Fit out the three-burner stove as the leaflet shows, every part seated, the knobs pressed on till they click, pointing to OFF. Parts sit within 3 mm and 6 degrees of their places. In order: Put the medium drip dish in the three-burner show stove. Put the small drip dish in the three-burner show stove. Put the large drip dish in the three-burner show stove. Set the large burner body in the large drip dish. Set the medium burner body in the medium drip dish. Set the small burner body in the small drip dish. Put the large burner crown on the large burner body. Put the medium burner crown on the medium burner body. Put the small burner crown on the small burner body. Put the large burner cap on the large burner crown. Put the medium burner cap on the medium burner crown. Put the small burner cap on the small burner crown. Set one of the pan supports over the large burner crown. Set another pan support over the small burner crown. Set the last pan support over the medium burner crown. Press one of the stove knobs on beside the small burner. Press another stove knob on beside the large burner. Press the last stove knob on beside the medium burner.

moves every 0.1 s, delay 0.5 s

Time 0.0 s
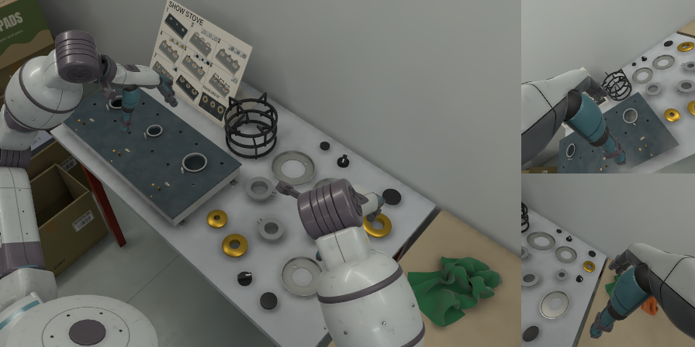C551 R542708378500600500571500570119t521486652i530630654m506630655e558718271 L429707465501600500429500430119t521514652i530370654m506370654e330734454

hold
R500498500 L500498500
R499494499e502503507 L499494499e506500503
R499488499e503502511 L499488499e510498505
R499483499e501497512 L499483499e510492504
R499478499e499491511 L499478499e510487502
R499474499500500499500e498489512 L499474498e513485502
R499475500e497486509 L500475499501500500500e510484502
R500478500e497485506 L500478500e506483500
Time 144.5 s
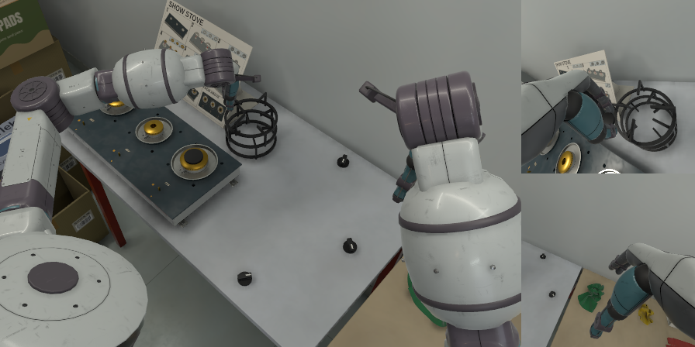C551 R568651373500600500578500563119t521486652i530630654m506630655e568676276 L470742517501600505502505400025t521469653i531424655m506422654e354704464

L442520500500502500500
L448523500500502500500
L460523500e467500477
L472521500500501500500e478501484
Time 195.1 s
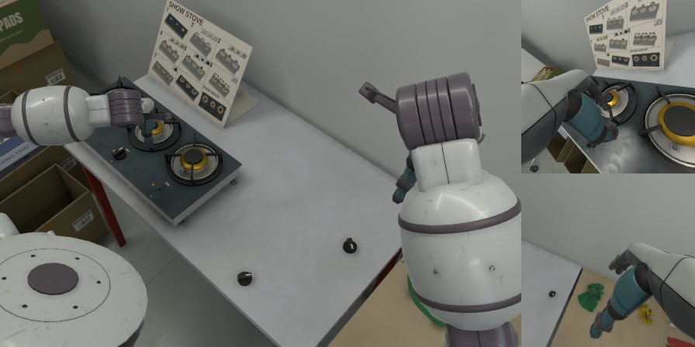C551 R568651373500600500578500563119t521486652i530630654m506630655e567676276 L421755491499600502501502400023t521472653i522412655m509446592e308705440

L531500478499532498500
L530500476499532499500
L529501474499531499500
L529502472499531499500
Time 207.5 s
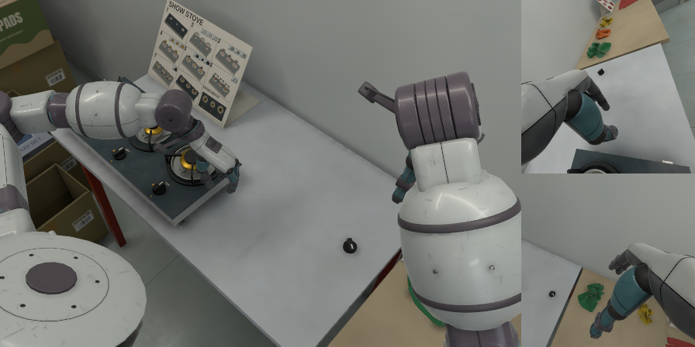C551 R568651373500600500578500563119t521486652i530630654m506630655e567676276 L478756444500600496404501526022t521472653i522412655m508446592e341707460

L564508483502489499500e568503505
L563511482502489499500e568505501
L563513482502488498500e568504497
L563516483502488498500
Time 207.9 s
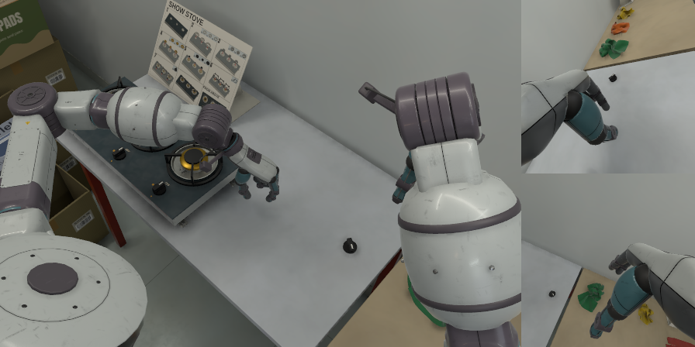C551 R568651373500600500578500563119t521486652i530630654m506630655e567676276 L505758437501600497400501510022t521472653i522412655m508446592e367708467

L562519483501489499500
L559524484501489499500
L555529485502490499500e558514483
L544531488502492499500e546513484
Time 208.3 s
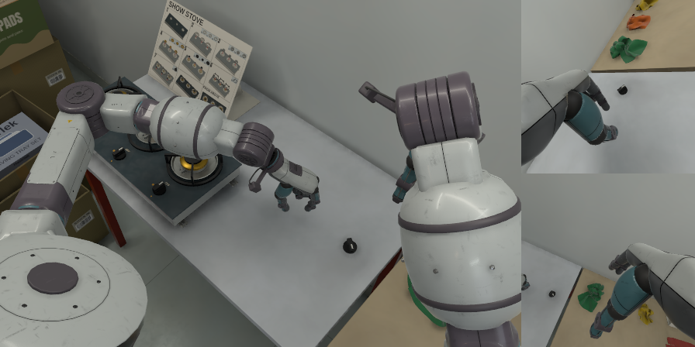C551 R568651373500600500578500563119t521486652i530630654m506630655e567676276 L531762429501600499400501494022t521472653i522412655m508446592e396709467

L531531491502494499500e533514487
L517528496
L507522499501498499500
L502513501
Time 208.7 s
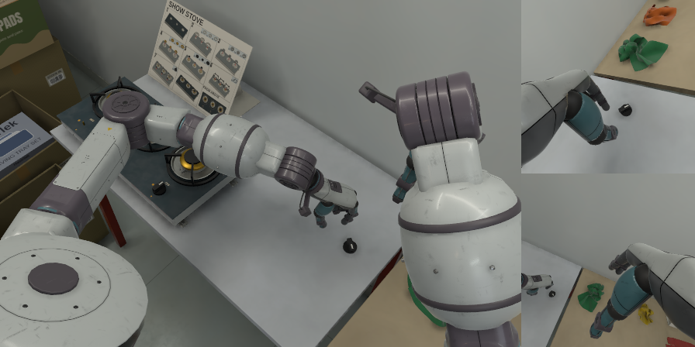C551 R568651373500600500578500563119t521486652i530630654m506630655e567676276 L555771423502600499402501479022t521472653i522412655m508446592e422714462

hold
hold
hold
L499509501t500496500i500504500
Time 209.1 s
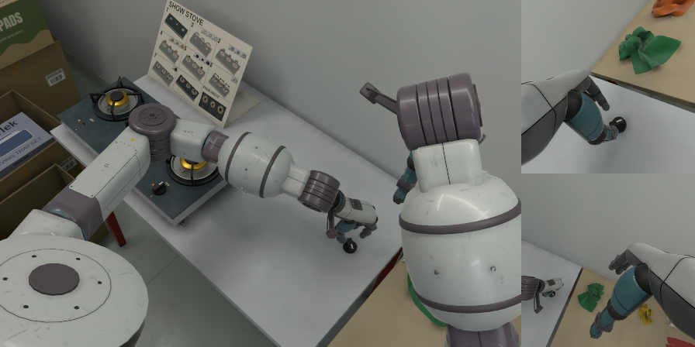C551 R568651373500600500578500563119t521486652i530630654m506630655e567676276 L564781420502600500404502473022t521472653i522412655m508446592e431719458

L499516502t500495500i500505500
L499519501501500500500t500495500i500505500
L500514501t500495500i501506500
L500508500t500496500i501506500
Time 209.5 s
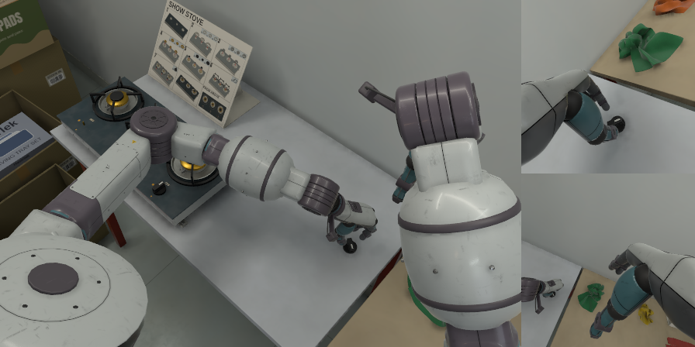C551 R568651373500600500578500563119t521486652i530630654m506630655e567676276 L565782420502600501404503473022t521472653i522412655m508446592e431720458

Lt500496500i501506500
Lt500496500i500505500
Lt500496500i500505500
Lt500495500i501505500
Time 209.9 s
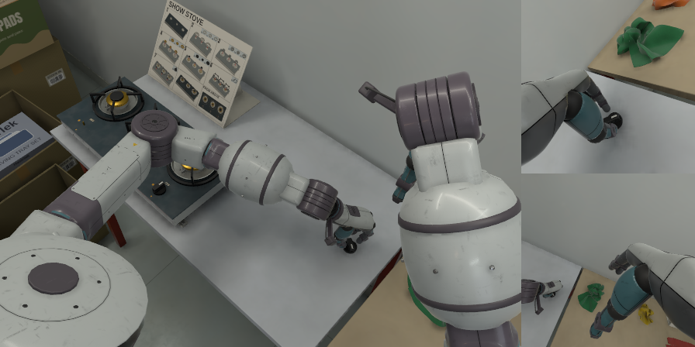C551 R568651373500600500578500563119t521486652i530630654m506630655e567676276 L564789421502600502404503473014t521466653i523418655m508446592e431724457

Lt500495500i501506500
Lt500499500i500502500
Lt500494498i501507498m500500499
Lt501489496i502511495m500500496
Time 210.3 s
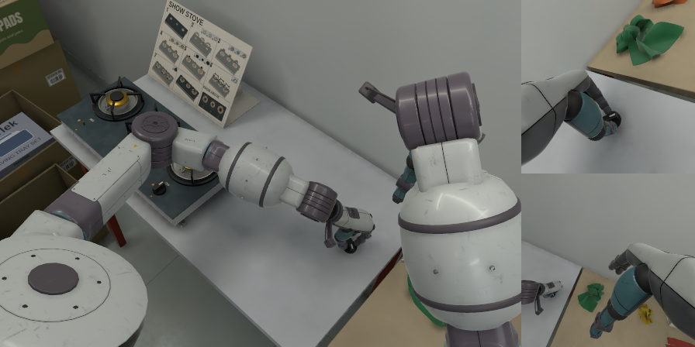C551 R568651373500600500578500563119t521486652i530630654m506630655e567676276 L564789421502600502404503473005t522461653i524425655m508446593e431724457

Lt501485495i502515494
Li502515495m500500496
Lm500500496
Lm500500496
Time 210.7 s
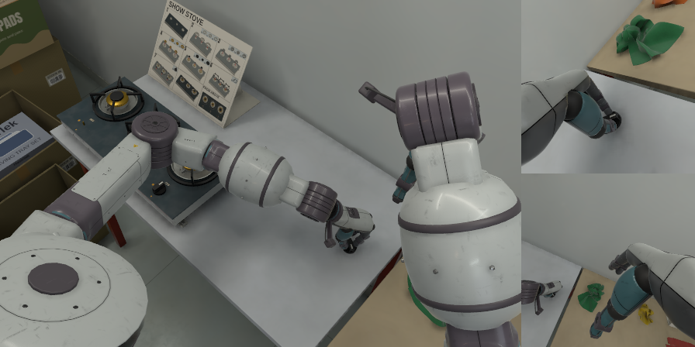C551 R568651373500600500578500563119t521486652i530630654m506630655e567676276 L564789421503600502404503473003t521460654i524426656m508446592e431724457

Lm500500496
L500498500
L500496500m500500496e499495501
L500491500e500492501
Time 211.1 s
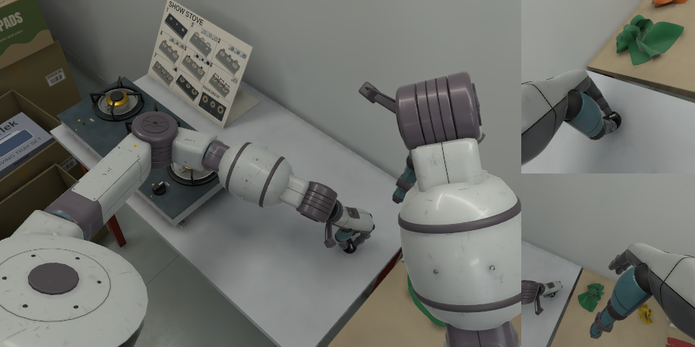C551 R568651373500600500578500563119t521486652i530630654m506630655e567676276 L564789421502600502404503473004t521460653i524426655m508446587e431724457

L500488500m500500497e500492501
L500484500m500499497e500492501
L500484500e500493501
L501489500e500494501
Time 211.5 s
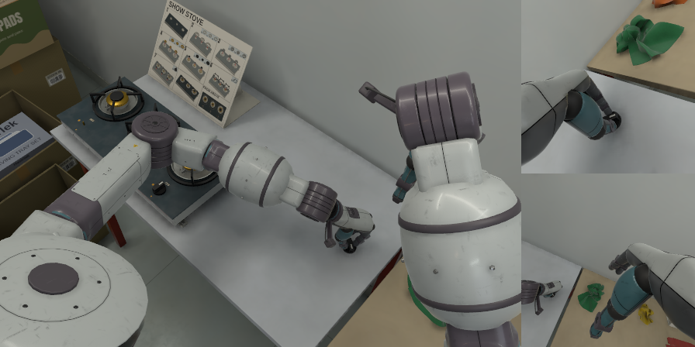C551 R568651373500600500578500563119t521486652i530630654m506630655e567676276 L564789421502600502404503473004t521460653i524426655m508446583e431724457

L500496499
hold
hold
L499492501
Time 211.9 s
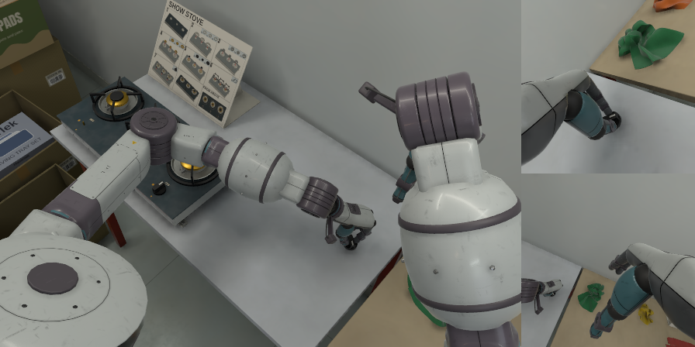C551 R568651373500600500578500563119t521486652i530630654m506630655e568676276 L564783421503600502404503473004t521460653i524426655m508445579e431720458

L495482503500499500500
L482471510500494500500
L467467518500489500500e469483513
L454468525500485500500e460481515
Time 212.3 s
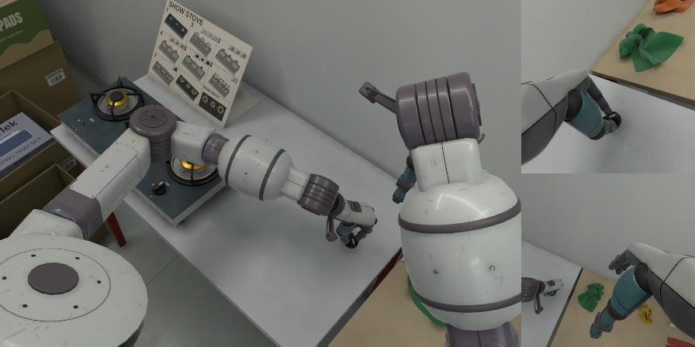C551 R568651373500600500578500563119t521486652i530630654m506630655e567676276 L564782421502600502404503473004t521460653i524426655m508445579e431720458

L447473528500484500500e453484515
L443479530500482500500e450489513
L442482531500482501500e451490510
L442484531500482501500e450490508
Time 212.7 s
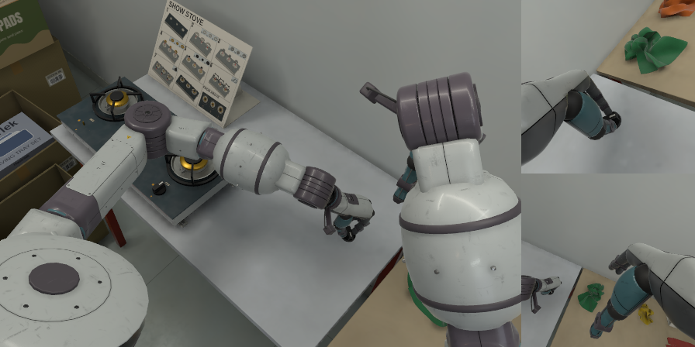C551 R569651373500600500578500563119t521486652i530630654m506630655e568676276 L558772424503600502406503465004t521460653i524426655m508445579e425715461

L441486531500481501500e449491506
L441488531500481501500e451493503
L441489531500481502500e449494502
L440490531500481502500e451493499
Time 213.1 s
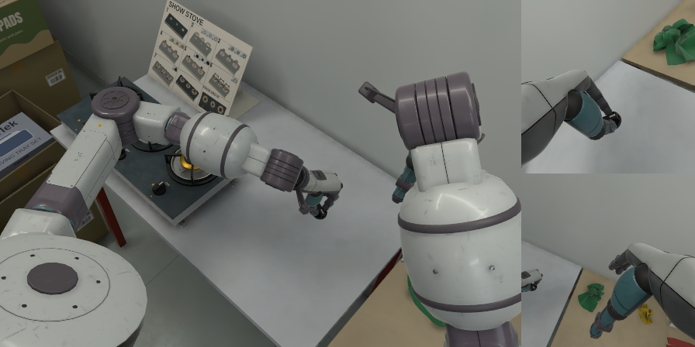C551 R568651373500600500578500563119t521486652i530630654m506630655e567676276 L535762436504600503417504444004t521460653i524426655m508445579e404710466

L440491531500481501500e450495496
L440492531500481501500e450495494
L439494531500481501500e449498492
L439494531500481502500e452499490
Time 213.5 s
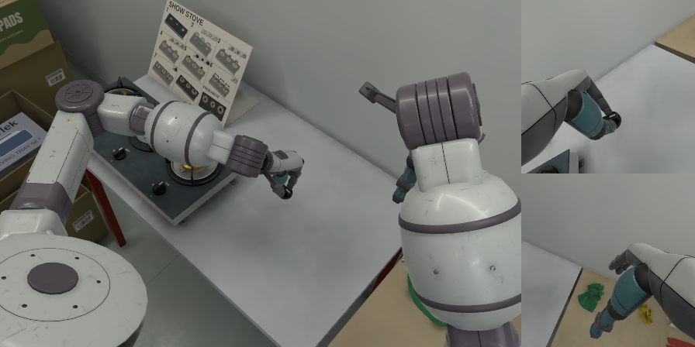C551 R568651373500600500578500563119t521486652i530630654m506630655e568676276 L511757449503600503435504424004t521460653i524426655m508445579e383707468

L440493532500481502500e453496488
L440495531500481501500
L439496530500481501500
L439496531500481501500
